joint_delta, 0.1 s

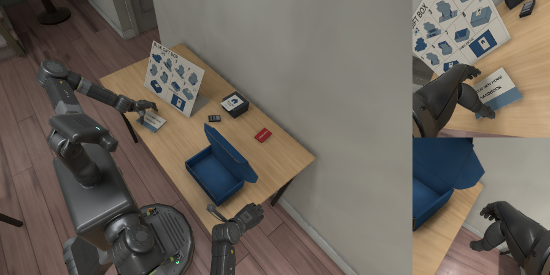R joints 48 84 -58 133 37 -50 59, 422 -303 124, 21 3 -98, 97 11 21, 73, tips 15 3 124, 21 91 125, 4 91 125, -12 91 121, -27 92 108. L joints 13 108 -49 128 24 -37 96, 335 460 57, 3 0 -100, -93 -36 -3, 96, tips 15 12 123, 21 -105 124, 4 -106 125, -13 -106 122, -27 -103 103. Torso joints 264. Base. Camera 146 -445 1091, 30 48 -83, 83 -55 -1

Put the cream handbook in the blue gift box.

R500500500500500500500501t500501500i500500500m500500500r500499500l500500500 L500485492496483489505500t500500500m500500500r500500500l499499500 B500500500
